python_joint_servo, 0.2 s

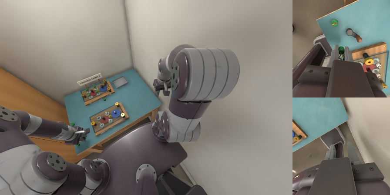R joints 31 -19 22 130 -1 46 -13, 242 -301 248, 0 -1 -100, -31 -95 1, 36. L joints 15 13 38 119 -2 10 46, 313 257 71, 0 1 -100, 86 -52 0, 18. Torso joints 703. Base. Camera -2 -37 764, 44 -28 -85, -54 -84 0
right.servo_j([0.544, -0.324, 0.387, 2.268, -0.010, 0.811, -0.223])
right.gripper.move(0.036)
left.servo_j([0.258, 0.223, 0.664, 2.080, -0.040, 0.173, 0.808])
left.gripper.move(0.018)
torso.move(0.703)
base.move(0.000, 0.000, 0.000)

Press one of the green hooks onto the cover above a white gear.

right.servo_j([0.545, -0.324, 0.387, 2.268, -0.008, 0.811, -0.226])
left.servo_j([0.141, 0.221, 0.651, 2.079, 0.000, 0.185, 1.178])
left.gripper.move(0.000)
